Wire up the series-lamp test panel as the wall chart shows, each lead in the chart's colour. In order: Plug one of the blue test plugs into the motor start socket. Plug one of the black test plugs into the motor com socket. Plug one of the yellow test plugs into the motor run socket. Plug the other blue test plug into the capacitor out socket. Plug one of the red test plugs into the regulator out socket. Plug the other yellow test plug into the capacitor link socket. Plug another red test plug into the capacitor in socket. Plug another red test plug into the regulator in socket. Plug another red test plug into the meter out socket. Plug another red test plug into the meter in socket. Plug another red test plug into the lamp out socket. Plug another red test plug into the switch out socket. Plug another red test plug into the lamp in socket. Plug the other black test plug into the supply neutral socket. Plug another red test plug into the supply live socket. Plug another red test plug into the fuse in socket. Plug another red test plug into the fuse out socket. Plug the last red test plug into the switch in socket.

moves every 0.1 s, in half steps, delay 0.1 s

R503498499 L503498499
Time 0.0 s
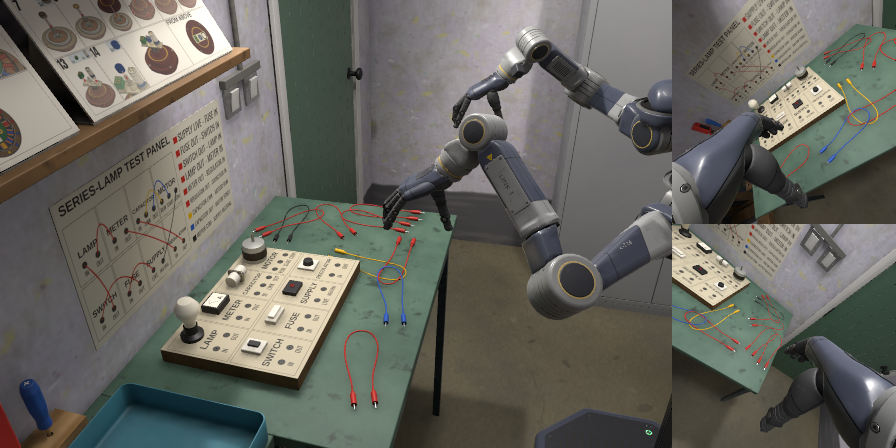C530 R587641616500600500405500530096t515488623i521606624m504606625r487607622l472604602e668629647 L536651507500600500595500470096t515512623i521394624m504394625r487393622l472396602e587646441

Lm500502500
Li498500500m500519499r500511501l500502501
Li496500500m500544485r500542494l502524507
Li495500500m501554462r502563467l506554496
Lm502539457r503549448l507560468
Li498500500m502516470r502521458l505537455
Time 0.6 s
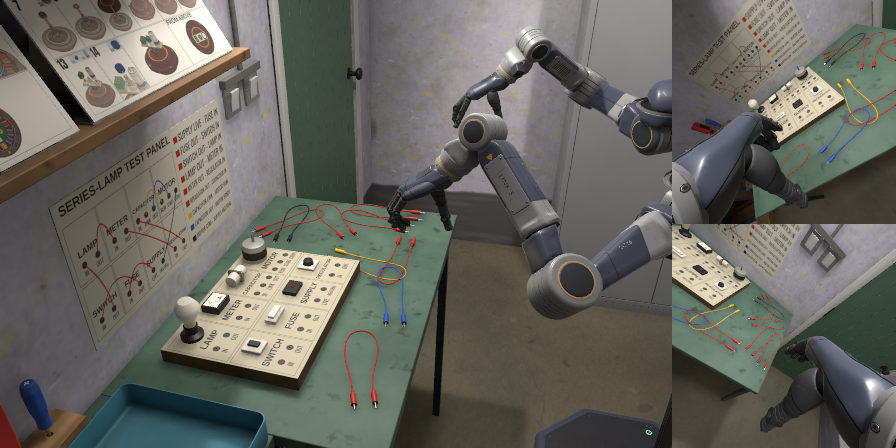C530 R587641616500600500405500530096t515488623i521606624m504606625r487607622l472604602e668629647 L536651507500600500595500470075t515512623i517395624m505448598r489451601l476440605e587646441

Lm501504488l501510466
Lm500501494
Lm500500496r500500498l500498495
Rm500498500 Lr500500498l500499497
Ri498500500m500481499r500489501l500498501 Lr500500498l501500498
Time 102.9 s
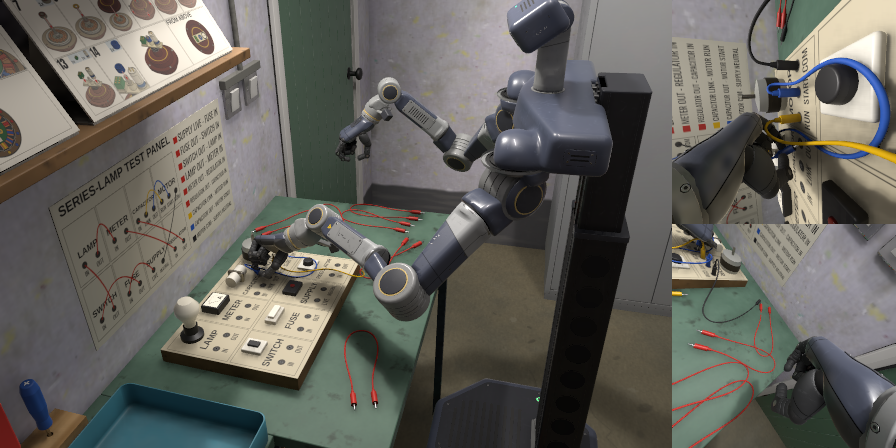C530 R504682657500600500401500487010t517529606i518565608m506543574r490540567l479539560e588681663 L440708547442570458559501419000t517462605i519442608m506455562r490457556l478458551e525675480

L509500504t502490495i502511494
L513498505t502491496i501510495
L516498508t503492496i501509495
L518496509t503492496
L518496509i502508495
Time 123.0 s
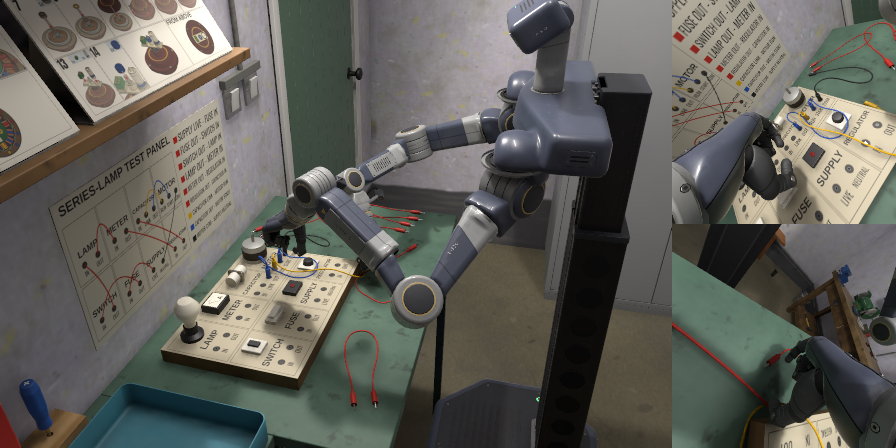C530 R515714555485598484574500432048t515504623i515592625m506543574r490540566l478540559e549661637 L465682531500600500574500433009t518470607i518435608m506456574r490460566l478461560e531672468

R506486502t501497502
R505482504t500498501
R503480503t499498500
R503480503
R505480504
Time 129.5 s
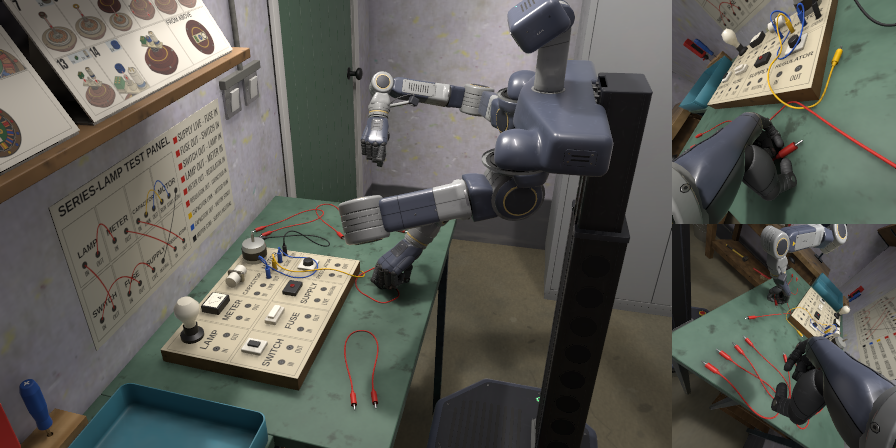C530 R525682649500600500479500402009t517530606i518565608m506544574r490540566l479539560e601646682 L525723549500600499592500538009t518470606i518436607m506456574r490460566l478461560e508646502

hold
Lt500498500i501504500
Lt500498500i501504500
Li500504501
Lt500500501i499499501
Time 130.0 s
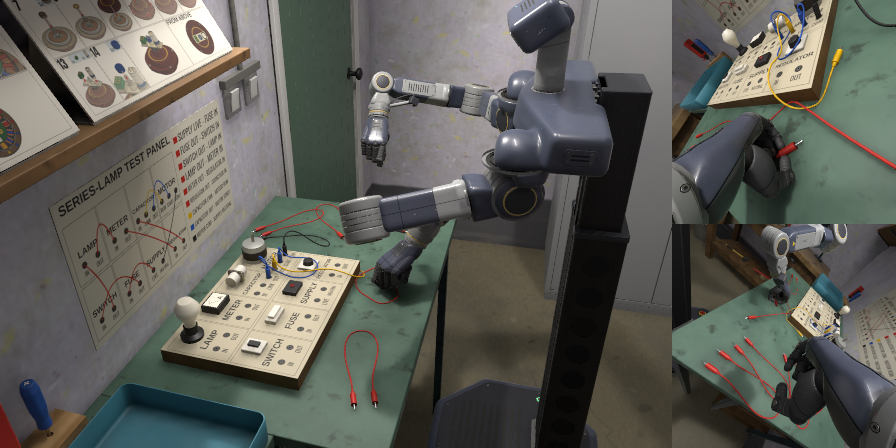C530 R525682649500600500479500402009t517530606i518565608m506544574r490540566l479539560e601646682 L525723549500600499592500538002t518466606i519441607m506456574r490460566l478461560e508646502

Lt500497498i500504498m500500499r500500499l501500499
Lt501491495i502509495m500500497r500500497l501500497
L503504497t502487492i503513493
Lt502488493m500500497r500500497l501500497
Lt502487493i501512494m500500497r500500497l501499497
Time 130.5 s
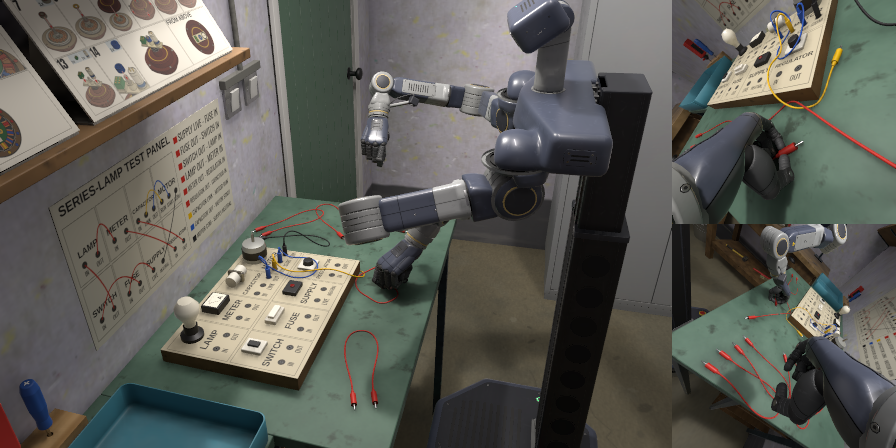C530 R525682649500600500479500402009t517530606i518565608m506544574r490540566l479539560e601646682 L525723549500600499592500538000t517464604i522443606m506456572r490460564l479461557e508646502

Lt502487494m500500497r500500497
L503498499t503488494m500500497r500500497l500500498
L503496499m500500497r500500497l500500498
L501492498
L501490496m500500497r500499498l500499498
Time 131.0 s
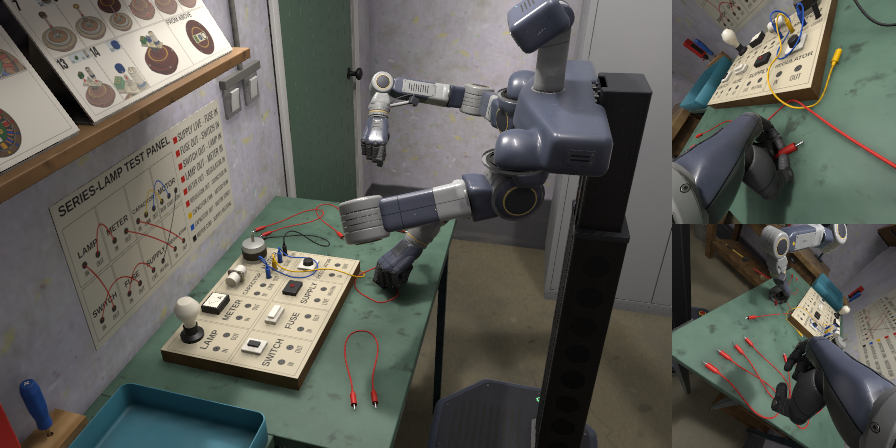C530 R525682649500600500479500402009t517530606i518565608m506544574r490540566l479539560e601646682 L525722550500600499592500538000t518463605i519443607m507456567r490460559l479460553e508646502

hold
L501496498
Lm500499498r500499499l500499499
hold
L501498498
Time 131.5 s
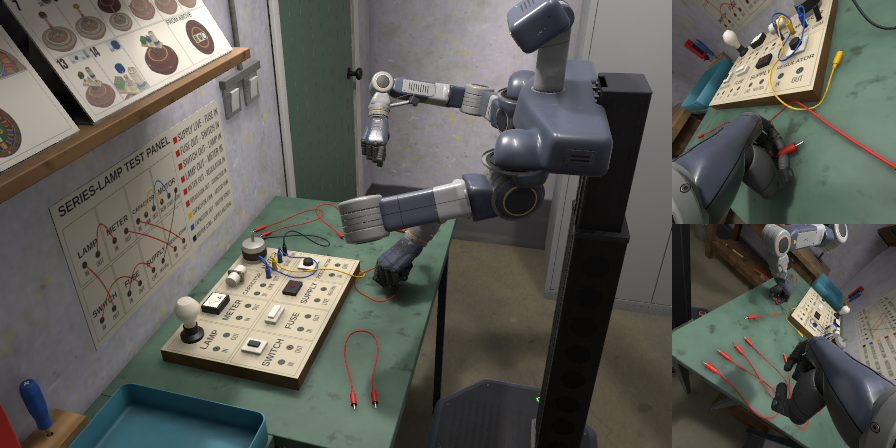C530 R525682649500600500479500402009t517530606i518565608m506544574r490540566l479539560e601646682 L525721549500600499592500538000t518463605i519443607m507456563r490459557l478459551e508645502

L501484498r499499499
L496464499500502500500
L483442500494504498500e498456489
Re498500499 L470432501487504495500e497424497
L460440504476508491500e500404517
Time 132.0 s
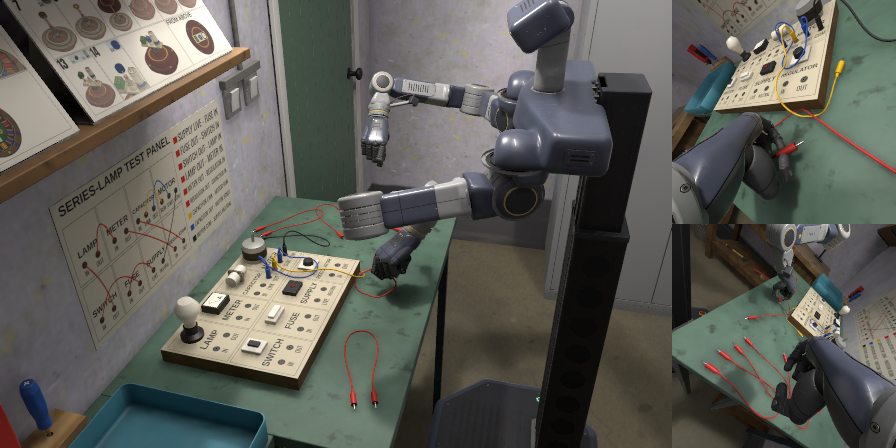C530 R525682649500600500479500402009t517530606i518565608m506544574r490540566l479539560e601646682 L523712549501600496593500537000t518463605i519443607m507455563r490458556l478459551e508636500

L457458507468512488500e504406534
L457470507465512486500e506436539
L455478506462512487500e505464543
L451488504459514488500e507466554
L451494504459514490500e509476566
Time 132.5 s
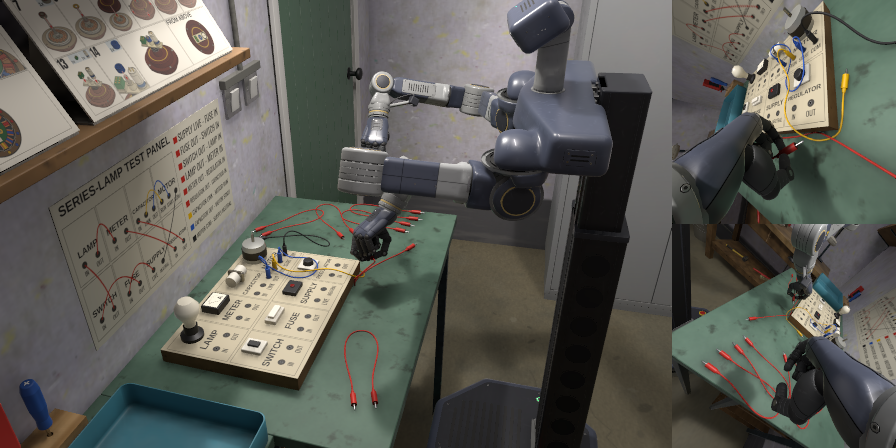C530 R525682649500600500479500402009t517530606i518565608m506544574r490540566l479539560e601646682 L511702550511593464596499527000t518463605i519443607m507455563r490458556l478459551e509619512

L450498506458514492500e507496565
L452502507458514492500t502488494i503513492r500499499e506512562
L457506505462512494500e506522560
L464510505465512495500e507526554
L468516505471510497500e507530548
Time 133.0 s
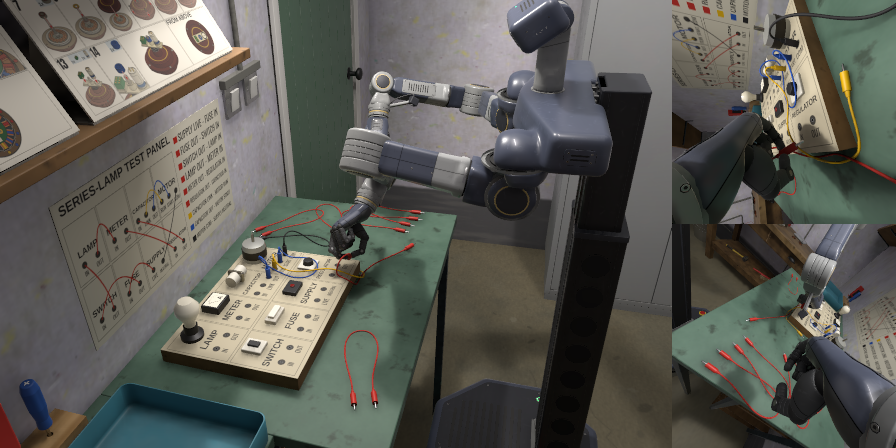C530 R525682649500600500479500402009t517530606i518565608m506544574r490540566l479539560e601646682 L497702551511571431599499515000t518463605i519443607m507455563r490457556l478459551e511621528

L474520505479508498500e507526537
L483518504489504500500
L490516503497502501500
hold
hold
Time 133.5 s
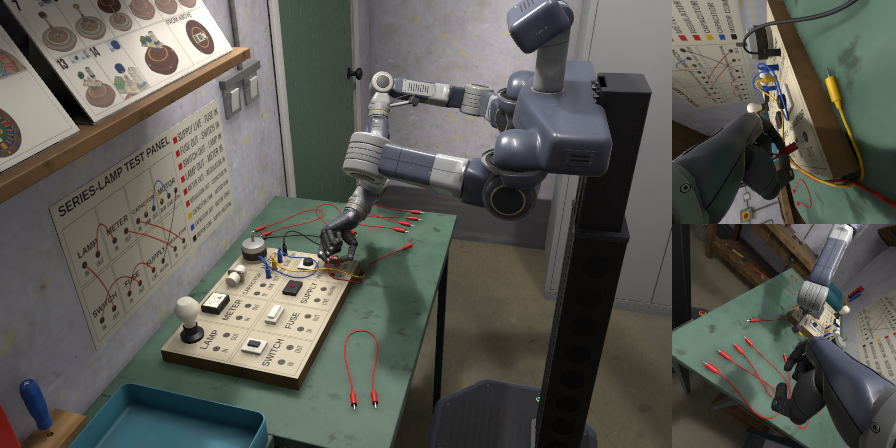C530 R525682649500600500479500402009t517530606i518565608m506544574r490540566l479539560e601646682 L492706552508561421599500511000t517463605i519443607m507455563r490457556l478459551e512626534

hold
hold
L500498500
L502494501
L501494503
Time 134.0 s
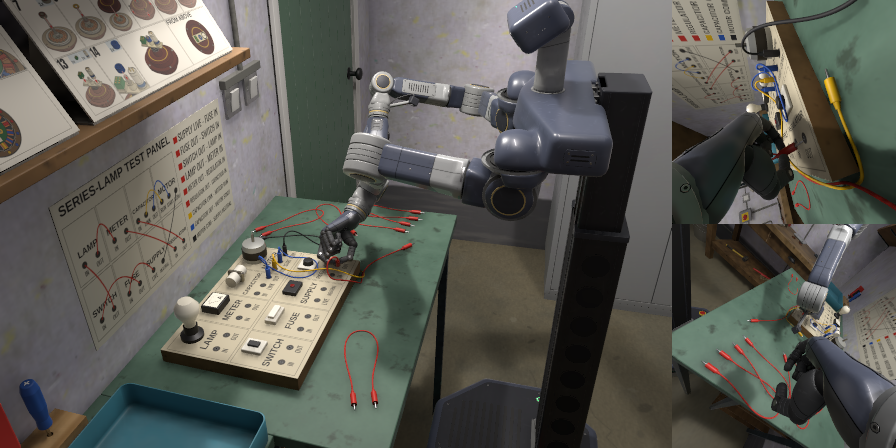C530 R525682649500600500479500402009t517530606i518565608m506544574r490540566l479539560e601646682 L492706552508561421599500510000t517463605i519443607m507455563r490457556l478459551e512626533

L500496504
L500502504
L502504501
L504504501
L505504504
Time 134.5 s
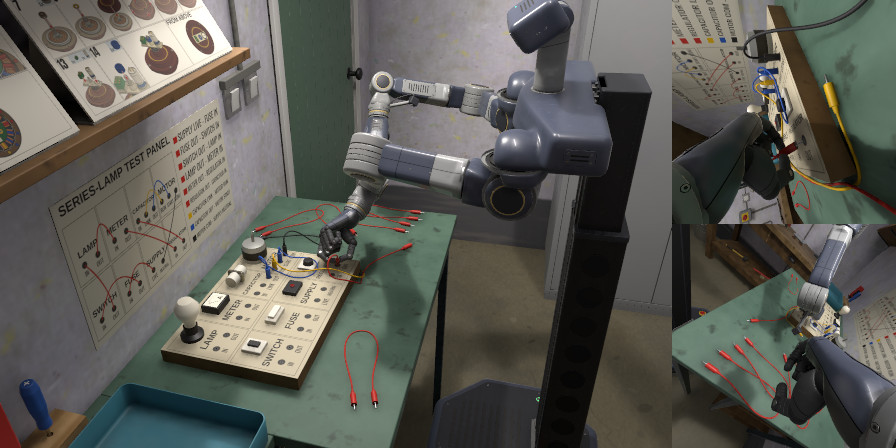C530 R525682649500600500479500402009t517530606i518565608m506544574r490540566l479539560e601646682 L492706554508561421599500510000t518463605i519443607m507455563r490457556l478459551e512627535

L503506503
L502506501
L502506501
hold
hold
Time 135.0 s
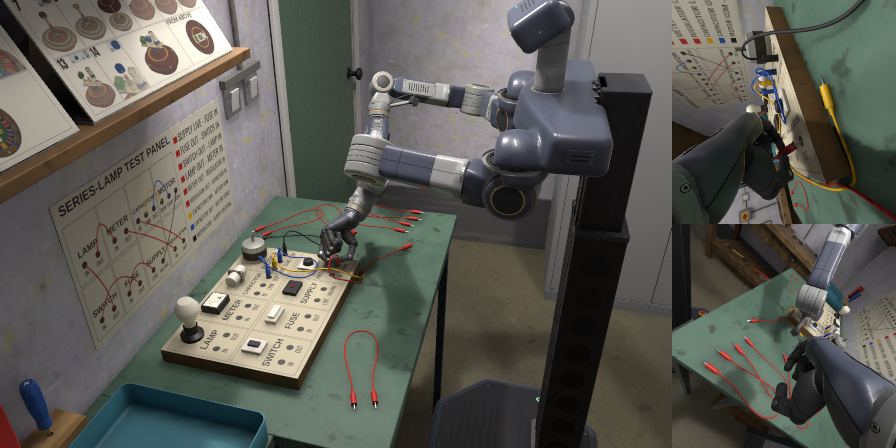C530 R525682649500600500479500402009t517530606i518565608m506544574r490540566l479539560e601646682 L492707555508561421599500511000t517463605i519443607m507455563r490457556l478459551e512628535

hold
L501502503
L502500507t503491496i503512492
L500498511503500499500t502492498i502511493
L499500513504500500500t502493498i502510494
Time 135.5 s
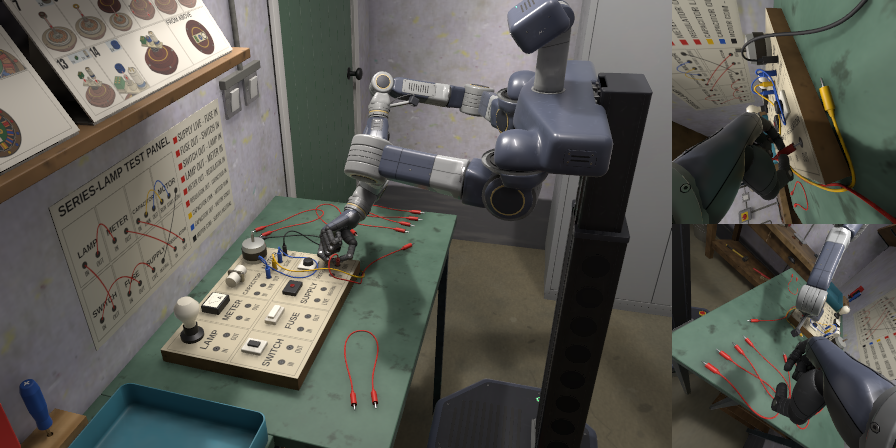C530 R525682649500600500479500402009t517530606i518565608m506544574r490540566l479539560e601646682 L492707556508561421599500511000t517463605i519443607m507455563r490457556l478459551e512628536

L501500513506502500500t502494498i502509494
L500502515509502499500
L501502513511500500500i502508495
L502502511513500501500
hold
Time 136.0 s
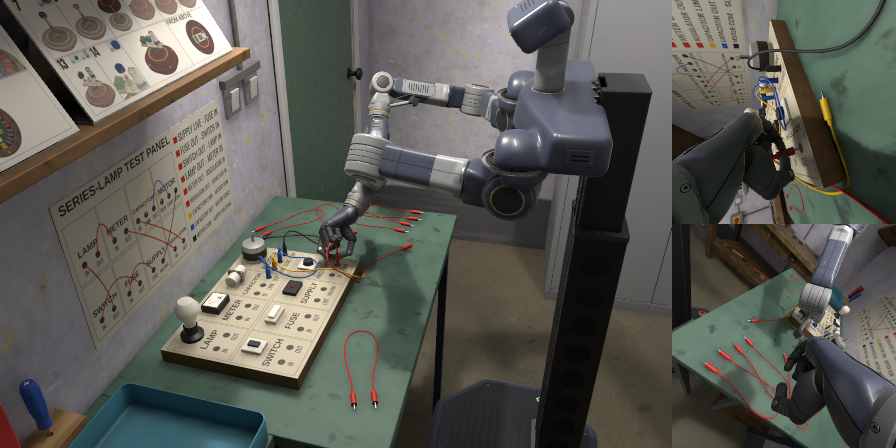C530 R525682649500600500479500402009t517530606i518565608m506544574r490540566l479539560e601646682 L491707560508567426599500510000t518465606i519443607m507455563r490457556l478459551e512627535

L502502501t501492496i501508497
Li501508496
hold
hold
L504504500t501486492i502514492m500500501r500500501l500500501
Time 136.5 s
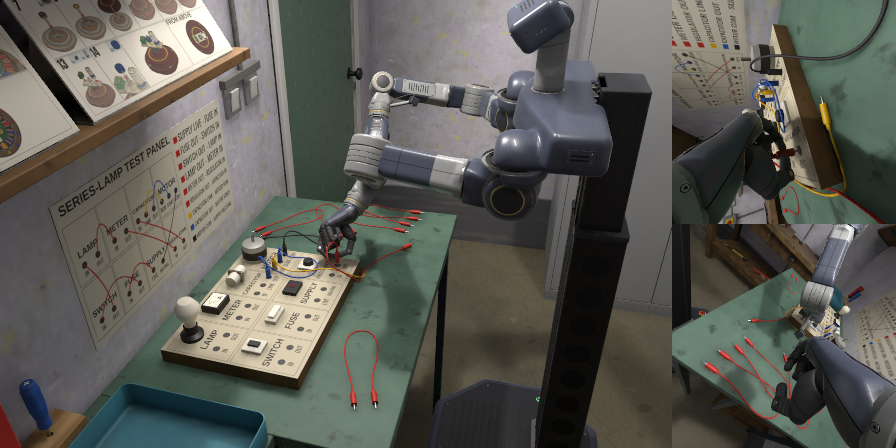C530 R525682649500600500479500402009t517530606i518565608m506544574r490540566l479539560e601646682 L491707561508569428599500510000t518464606i519443608m507455563r490457556l478459551e512627535

L504510500t503480487i504519487
L504514500t503479487
L506514500i504520486
L506512500m500500499r500500499
L507514498
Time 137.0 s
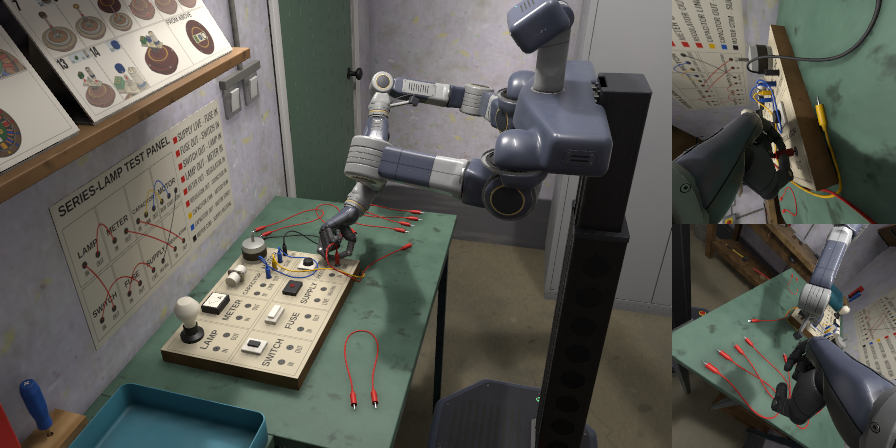C530 R525682649500600500479500402009t517530606i518565608m506544574r490540566l479539560e601646682 L491708561507569428599500510000t517463606i518442608m507455564r490457557l478459551e512629536

L507516498
L507516498
L505516498503500499500
L505512498
L505512498
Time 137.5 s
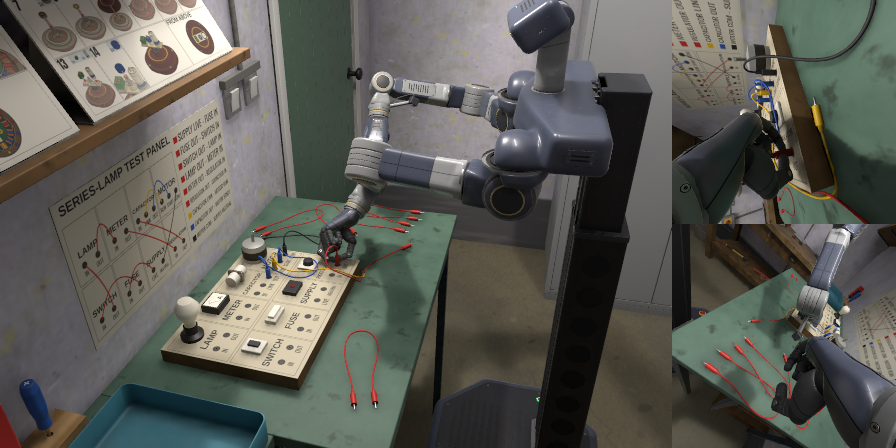C530 R525682649500600500479500402009t517530606i518565608m506544574r490540566l479539560e601646682 L491710561507569428599501511000t516463606i518442609m507455563r490457556l478459551e512629536

L505516498
hold
L505516498501502496500
hold
hold
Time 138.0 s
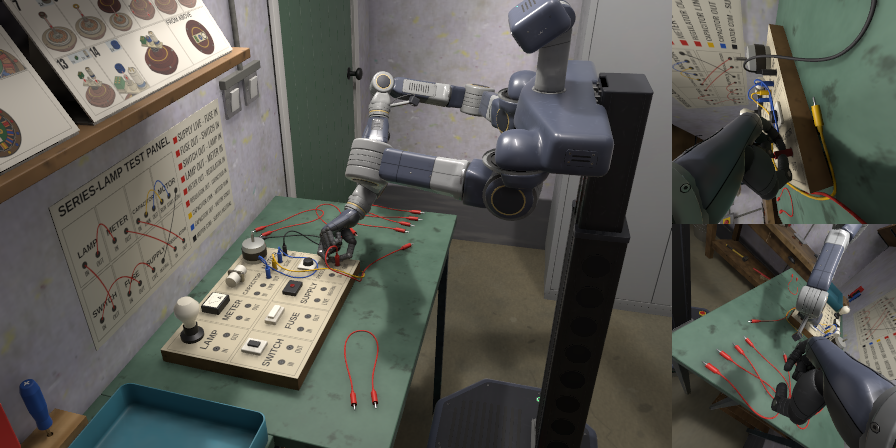C530 R525682649500600500479500402009t517530606i518565608m506544574r490540566l479539560e600646682 L491710561507570429599501510000t515463605i518442609m507455563r490457556l478459551e512630536

hold
Le497518492
Le494534489
Rt500496500i500503500 L505512498e494536489
Rt499489501i499511500 L503506497t504485491i503516489m500500502r500500502l501500501e497518492
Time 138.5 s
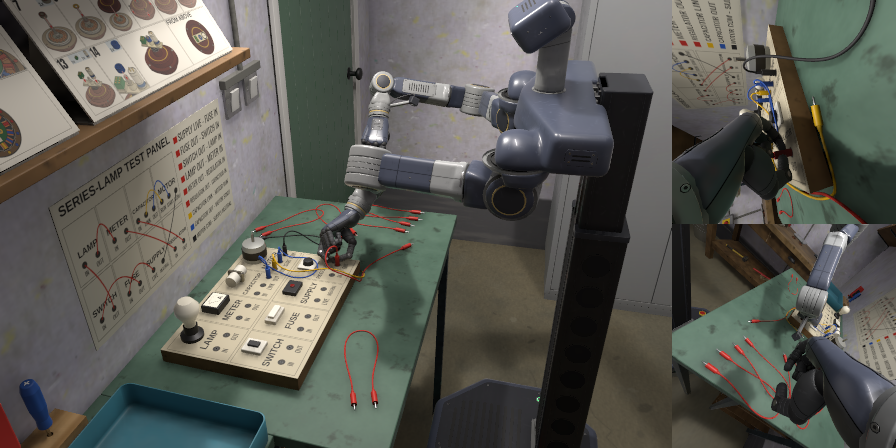C530 R525682649500600500479500402011t517529606i518566608m506544574r490540566l479539560e600646682 L491710561507570429599501510000t515463605i518442609m507455563r490457556l478459551e511634533

Rt497484507i497519509 L501500498499500497500t503497499i501505496m500501507r500503503l500500503e501498503
Rt498483514i498524518 Lt502506501i499495499m500502508r500503507l501502508
Rt499477516i499525514 Lt502508502i499493499m500500506r500501508
Rt500476509 Lt501508502i499492500m500500505r500500507
Rt501485502i500508499 L503496497t500504500i499497500m500500502r500499505
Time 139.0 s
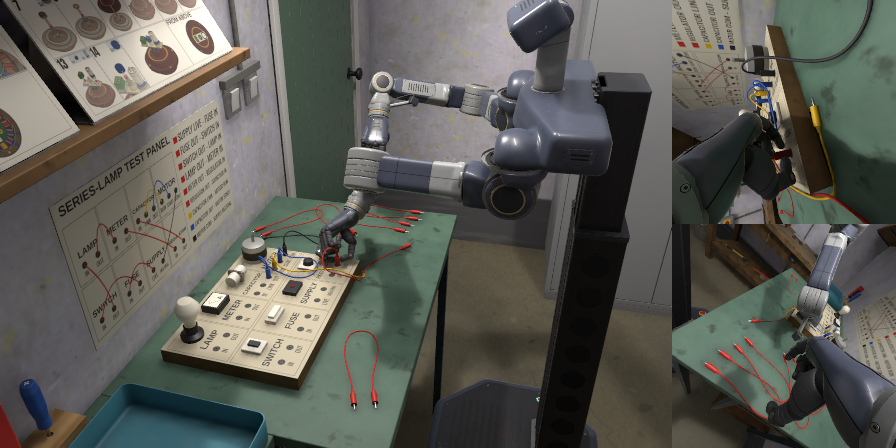C530 R525682650500600500479500402060t515497624i515600625m506544574r490540566l479539560e601646682 L491710561508569428599500510009t518471607i518436608m507457572r490460565l479461559e511633534

Rt500494499 L502482505t500500499m500500502r500500504
Rt499497500 L499462513i500501500m500500502
Rt499498500i500501500 L495432519r500500501
L489406517502500501500r500500499e506442500
L482396497506506500500r500500498e508410480
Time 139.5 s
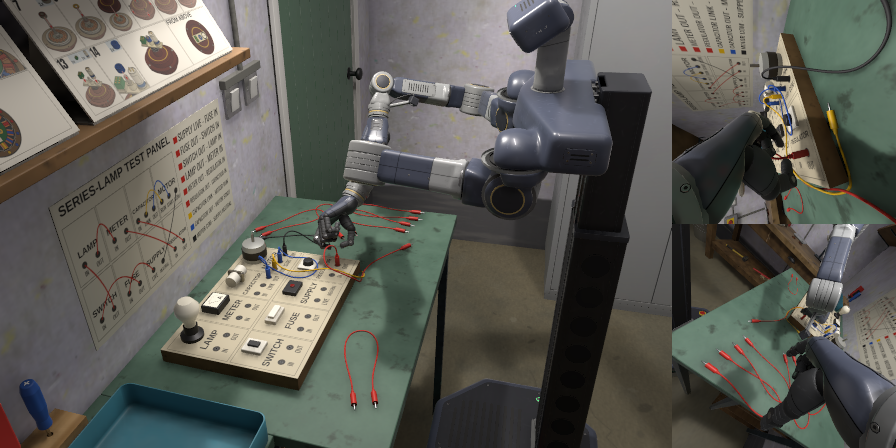C530 R525682649500600500479500402069t515489624i515604624m506544574r490540566l479539560e601646682 L490697565507570429599500510010t518471606i518435608m507457575r490460568l479461560e512625534

R501498496 L475400471513512501500e505404444
R497498480502502501500 L470424456522522500500e500424408
R491500462502504501500 L468448455529530498500r500500499e498450385
R476506441500508500500 L470468456531532497500e501472376
R462510423500512500500 L472480457531532497500e504500368
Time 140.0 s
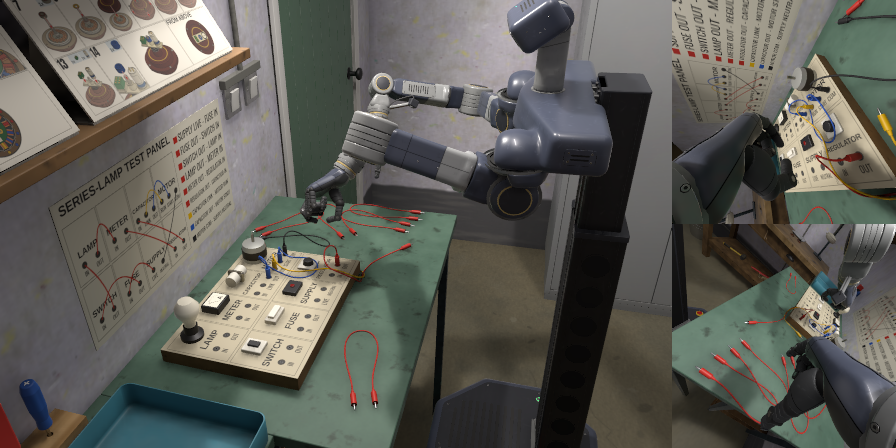C530 R522682642500600500475500403069t515490624i515604624m506544574r490540566l479539560e598646682 L481679557494583444599499488009t518470606i518435608m507457575r490460566l479461560e513606508

R453514411500514500500 L473488455530532495500e507532361
R451516406499514502500 L474494451529530492500e515558358
R451520401499512502500 L474498447529530492500e529566365
R449522400499512502500 L474500447528530489500
R450526403499512502500 L477502450526528489500
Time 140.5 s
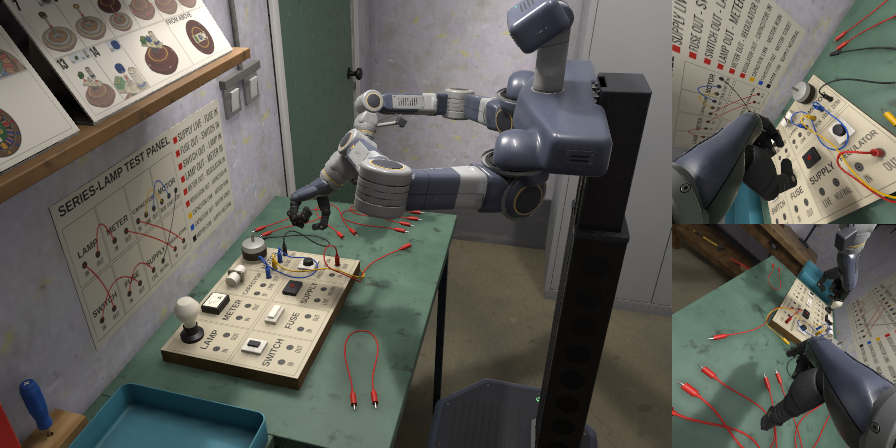C530 R508687617501600500464500407069t515490624i515604624m506544574r490540566l479539560e582648676 L473677545489595472591499459009t518470606i518435608m507457575r490460566l479461560e519619471

R449528405499514502500e433502463 L481506454523526490500
R452534408501514503500e432496459 L486506460520524488500
R454538413501512503500 L486506464517520489500
R462544427499508502500 L486506471516518491500
R472546446499506502500 L488508476514518491500
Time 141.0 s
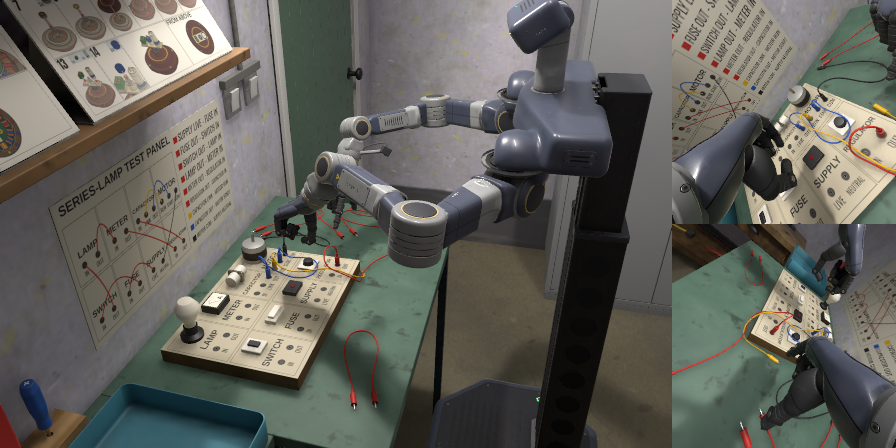C530 R495697593500600500454500411069t515490624i515604624m506544574r490540566l479539560e565649665 L468679535494600492581500441009t518470606i518435608m507457575r490460566l479461560e530629455

R485538468 L489506483512516492500
R494528487 L491506486509512493500
R501516498 L494506489505508493500
R502506501500500500500 L495504491503506497500
Re496494499 L498502495
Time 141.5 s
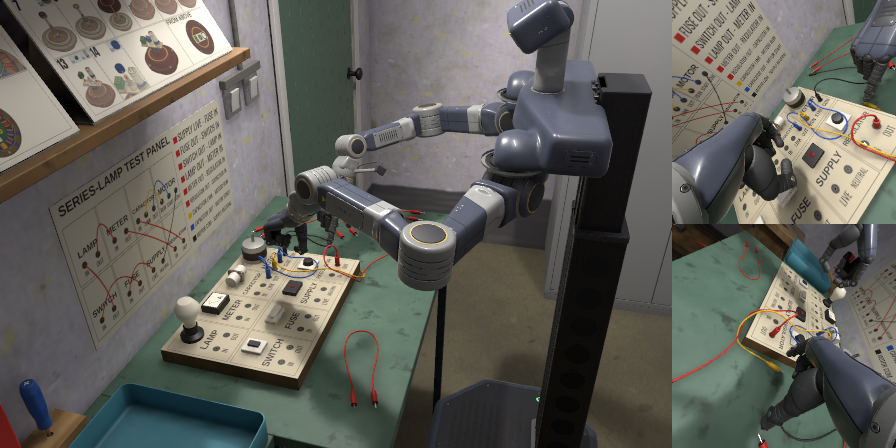C530 R492704588500600500453500412069t515490624i515604624m506544574r490540566l479539560e562653661 L466681532500600500574500432009t518470606i518435608m507457575r490460566l479461560e533636452

hold
hold
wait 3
R503498503 L503498503
L505498504
R503498503
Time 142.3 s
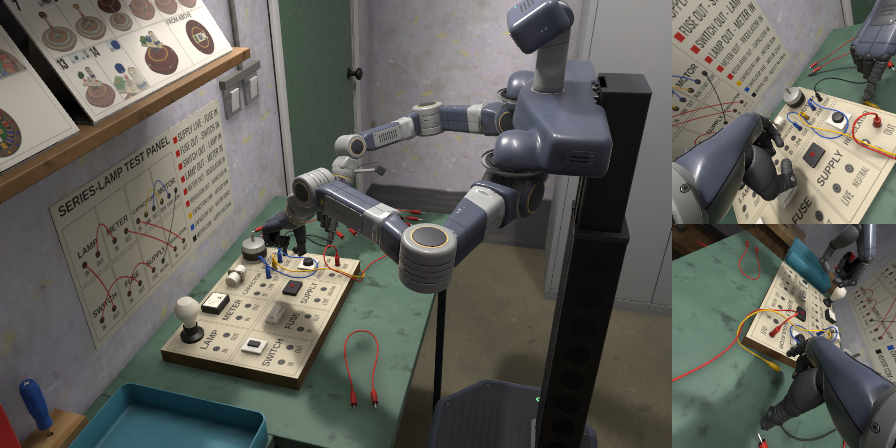C530 R492704588500600500453500412069t515490624i515604624m506544574r490540566l479539560e562652662 L465681531500600500574500432009t518470606i518435608m507457575r490460566l479461560e533636452

hold
hold
hold
R502522501
R503542503
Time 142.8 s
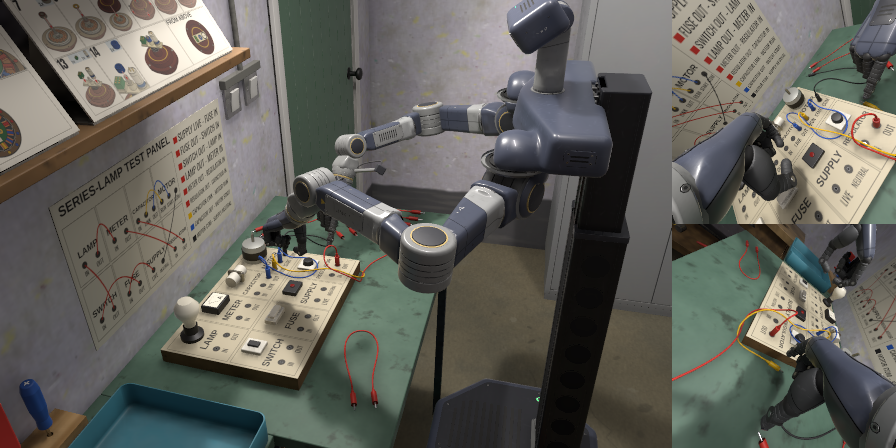C530 R492706589500600500453500412069t515490624i515604624m506544574r490540566l479539560e562653661 L466681532500600500574500432009t518470606i518435608m507457575r490460566l479461560e533636452

R503546503
R501542503
R502532501e500514494
R504520501e501506498
R508510507
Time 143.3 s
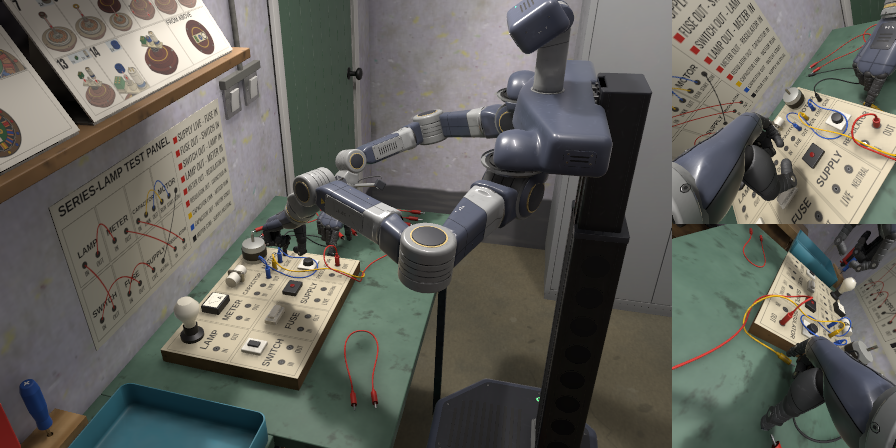C530 R492716589500600500453500412069t515490624i515604624m506544574r490540566l479539560e563658660 L465681532500600500574500432009t518470606i518435608m507457575r490460566l479461560e533636452

R509504514
R512502518
R512502518
R512502520i500497501
R512502520i501495502
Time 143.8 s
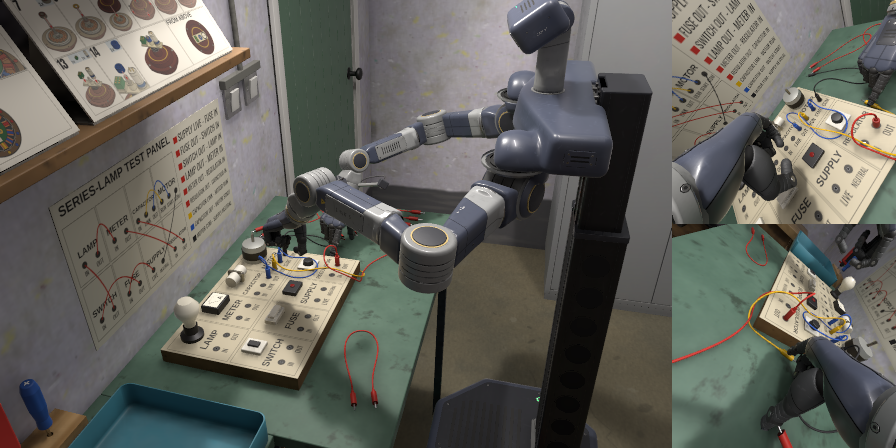C530 R494716593499600500453499412070t515490624i515607623m506544574r490540566l479539560e567659663 L466681532500600500574500432009t518470606i518435608m507457575r490460566l479461560e533636452

R512502520
R512500518
R507488509i500496501
R502472501i500497501e493482502
R500454496i500501500e490472503
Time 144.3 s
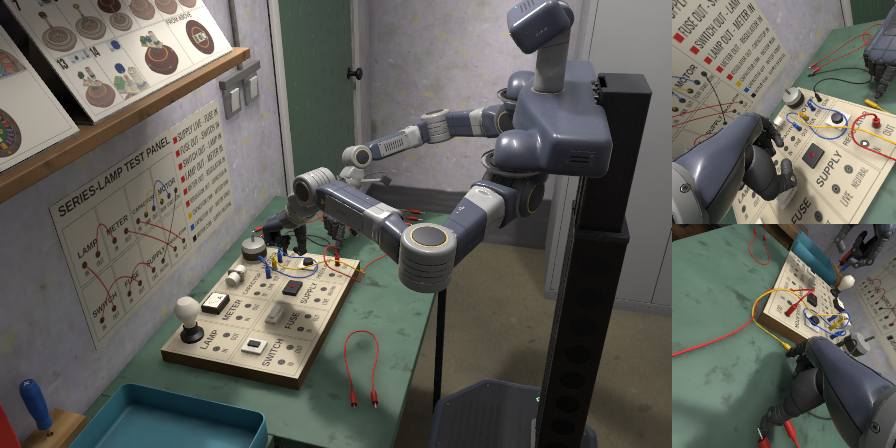C530 R496714596500600500453500412067t515490624i515601625m506544574r490540566l479539560e569658665 L465681532500600500574500432009t518470606i518435608m507457575r490460566l479461560e533636452

R503448497i500502499e493468506
R502452501i500502499
R502462501
R502478501
hold
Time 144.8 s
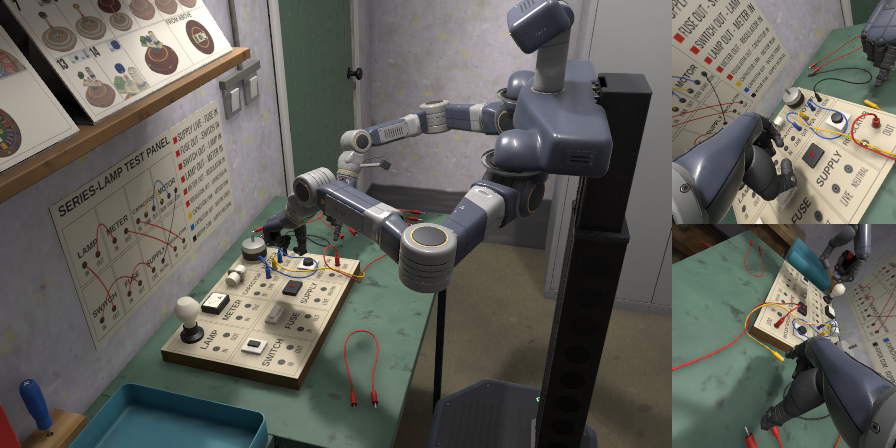C530 R496703596500600500453500412067t515490624i515600626m506544574r490540566l479539560e568652666 L466681532500600500574500432009t518470606i518435608m507457575r490460566l479461560e533636452

hold
hold
R500496489500504500500
R497494480499508502500
R492500471499510502500
R487508467500510500500
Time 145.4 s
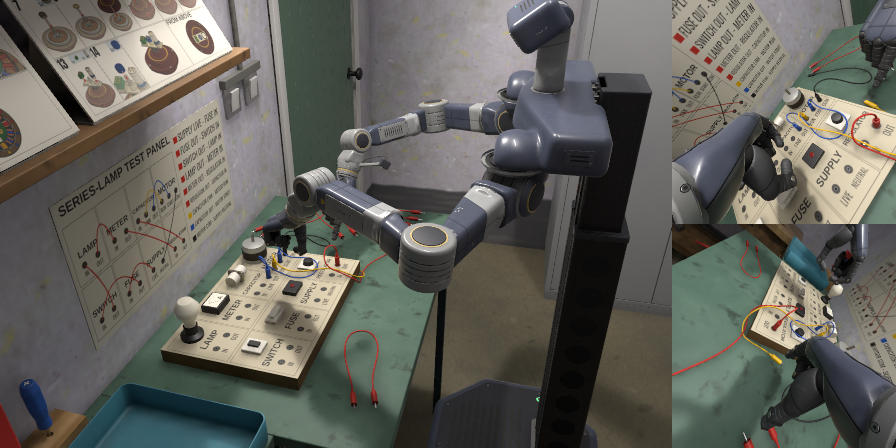C530 R495702593499600500449500414067t515490624i515600626m506544574r490540566l479539560e566652665 L466681532500600500574500432009t518470606i518435608m507457575r490460566l479461560e533636452

R491514475500508500500
R496516488500504500500e489502489
R501512496e495500496
hold
hold
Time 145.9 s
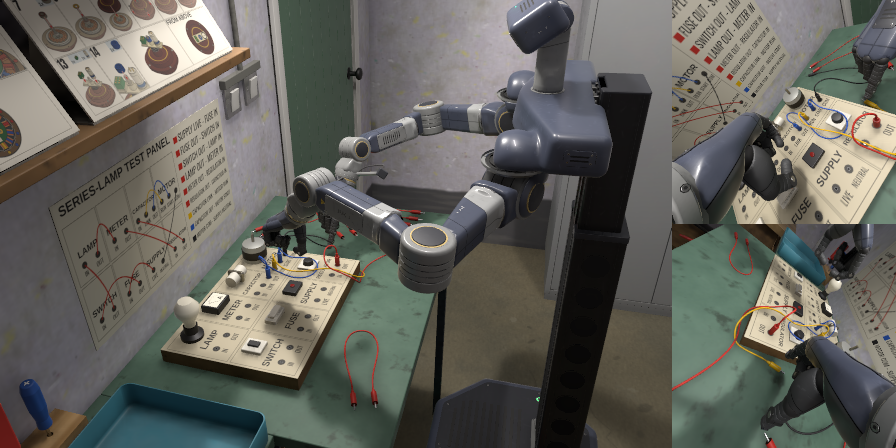C530 R493706588500600500445500416067t515490624i515600626m506544574r490540566l479539560e563652663 L466682532500600500574500432009t518470606i518435608m507457575r490460566l479461560e533636452

hold
R500518496
R497540492 L502500501
R498546493 Le497492503
R501542498
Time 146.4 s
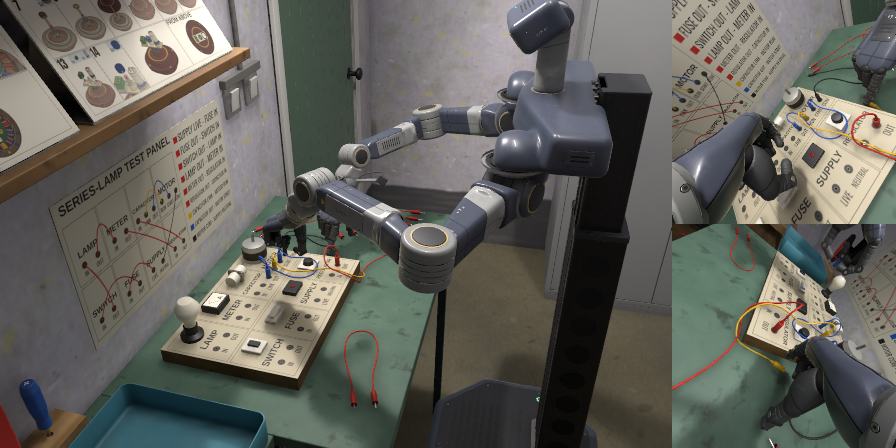C530 R492713587500600500445500416067t515490624i515600626m506544574r490540566l479539560e562656661 L465682532500600500574500432009t518470606i518435608m507457575r490460566l479461560e533636452

R502530501
R503520503
R509510510
R513504516
R515500521e514496514
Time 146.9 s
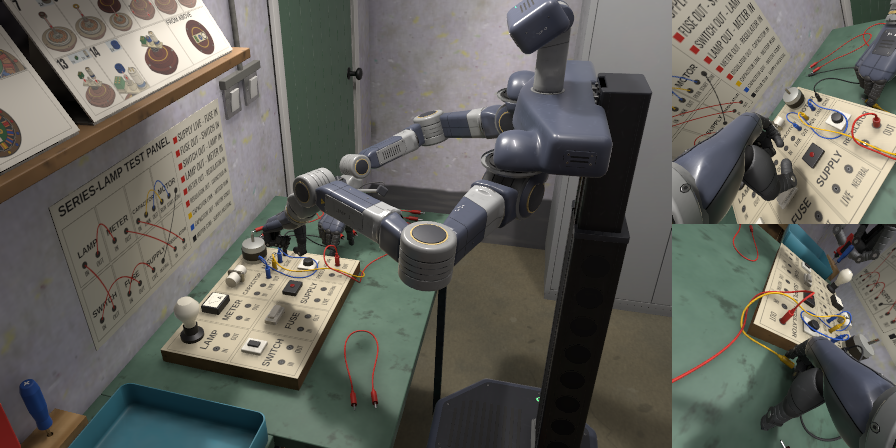C530 R493718589500600500445500416067t515490624i515600626m506544574r490540566l479539560e565659661 L465682532500600500574500432009t518470606i518435608m507457575r490460566l479461560e533635452

R515500521
R515498521
R516498519
R515498521
R515500521
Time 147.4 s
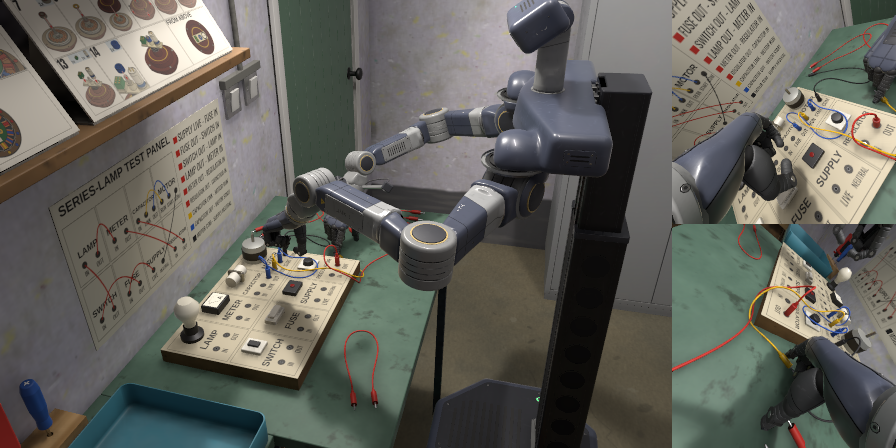C530 R497718594500600500445500416067t515490624i515600626m506544574r490540566l479539560e569659665 L465682532500600500574500432009t518470606i518435608m507457575r490460566l479461560e533635452

R515500521
R514496518
R507484509
R500470500
R500456496e490470505
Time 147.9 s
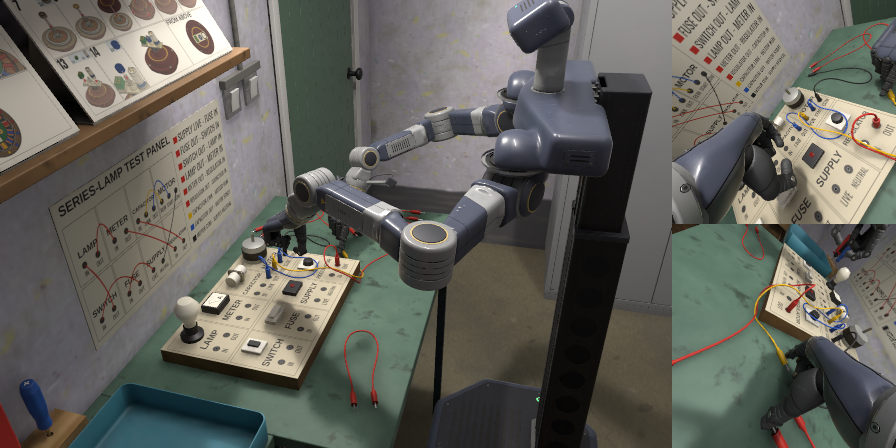C530 R499715598500600500445500416067t515490624i515600626m506544574r490540566l479539560e572658668 L466682532500600500574500432009t518470606i518435608m507457575r490460566l479461560e533635452

R503448497
R502450501
R501462503
R502480501
hold
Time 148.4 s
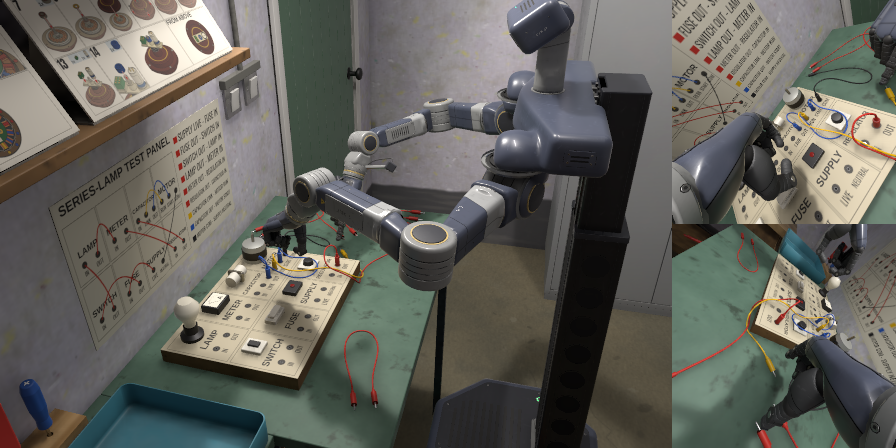C530 R499704597500600500445500416067t515490624i515600626m506544574r490540566l479539560e571652669 L466682532500600500574500432009t518470606i518435608m507457575r490460566l479461560e533635452

R503498499
hold
R503498503t500506501i499498500 L504498501
R506492513500502500500t500514501i499491500 L507496503500496500500
R508484529500504500500t500513499i500492499 L512496509500492500500
R510474557500508500500t500510495 L516500519500486500500
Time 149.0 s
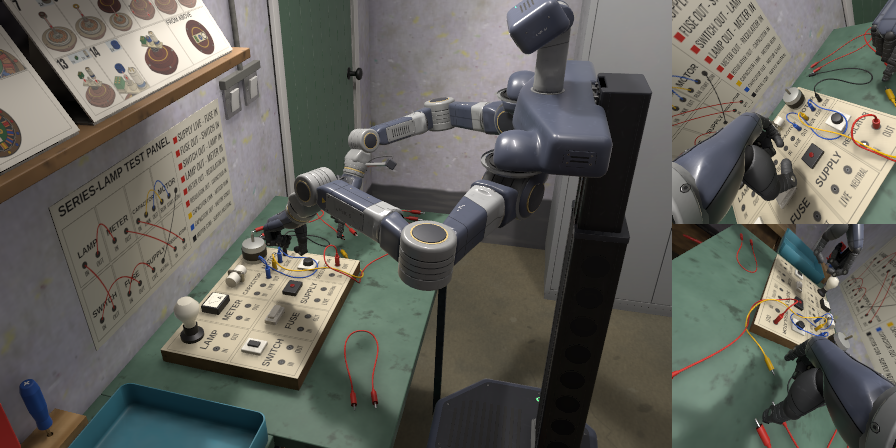C530 R499703600500600500444500417050t515502625i515590626m506544574r490540566l479539560e573651671 L466681532500600500576500435009t518470606i518435608m507457575r490460566l479461560e533635452

R508466585499512502500t500509489i500492488e546484531 L521504530500480500500
R509462602500514500500t501511484i501489482e553478534 L523504535499476502500
R510460607500514500500t501510487i501490485e553482529 L523506535499474502500
R509460609500512500500t501512493i501491493e549486523 L525508535498474499500
R510460607501512498500t501509498i501490499 L526508538498474499500
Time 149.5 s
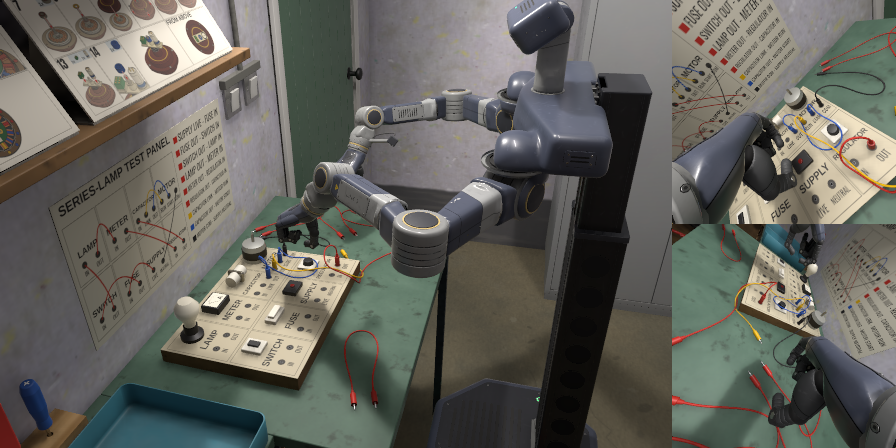C530 R501693627499600500435500424026t516519607i516576608m506544574r490540566l479539560e587647679 L472683541500600500588500453009t518470606i518435608m507457575r490460566l479461560e528630457

R510460607501514498500t501509499i501491499 L527510541500472500500
R509460602500514500500t500503498i501496498m500500499r500500499l500500499e530482512 L527512545500472500500
R508466589500510500500t499497500i500497500m500500501r499500500l500499500e520482508 L529514548500472500500
R506472571500508500500t500501500i500497501m500500501r500500501e513486505 L532516551500470500500
R504480549t500502501r500500501l500500501 L535520554500468500500
